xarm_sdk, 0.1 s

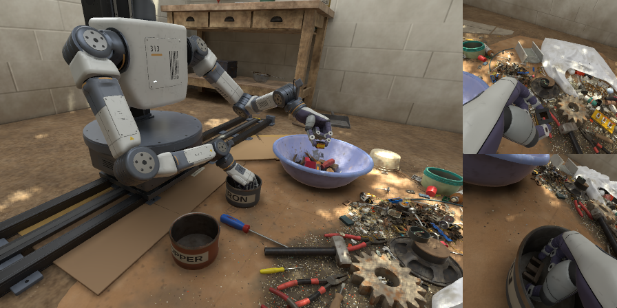R 417 127 28, 3 22 -98, 98 16 7, 30, tips 17 16 125, 15 79 125, 6 43 69, -10 41 60, -22 40 55. L 658 151 296, 37 -65 -67, -87 -50 0, 11, tips 14 -28 124, 15 -63 125, 6 -45 62, -10 -43 56, -22 -41 51. Base. Camera 764 -627 577, -45 79 -42, 86 51 5
right.set_servo_cartesian([417.2, 126.8, 28.3, 176.1, -12.1, 100.2])
right.set_gripper_position(269)
right.move_thumb(16.7, 15.7, 124.6)
right.move_index(14.8, 79.3, 125.3)
right.move_middle(6.0, 42.8, 69.0)
right.move_ring(-10.0, 41.0, 60.3)
right.move_little(-21.9, 40.2, 54.6)
left.set_servo_cartesian([658.2, 151.3, 296.3, 179.7, -48.2, -59.7])
left.set_gripper_position(101)
left.move_thumb(14.1, -27.5, 124.3)
left.move_index(15.2, -62.9, 125.3)
left.move_middle(6.4, -44.9, 62.5)
left.move_ring(-9.8, -43.0, 55.7)
left.move_little(-21.7, -41.4, 51.2)
base.move(0.0, 0.0, 0.0)

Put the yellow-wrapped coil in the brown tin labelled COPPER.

right.set_servo_cartesian([417.2, 126.8, 37.3, 176.1, -12.2, 100.1])
right.set_gripper_position(265)
right.move_thumb(16.2, 15.2, 124.5)
right.move_index(15.1, 77.4, 125.3)
right.move_middle(6.0, 43.8, 74.0)
right.move_ring(-10.0, 40.6, 63.5)
right.move_little(-21.9, 40.2, 57.6)
left.set_servo_cartesian([658.1, 151.4, 296.3, 179.7, -48.2, -59.7])
left.set_gripper_position(0)
left.move_thumb(17.8, -59.5, 111.4)
left.move_index(21.0, -32.8, 111.3)
left.move_middle(6.3, -45.0, 62.5)
left.move_ring(-10.0, -42.4, 56.0)
left.move_little(-21.0, -40.5, 52.0)
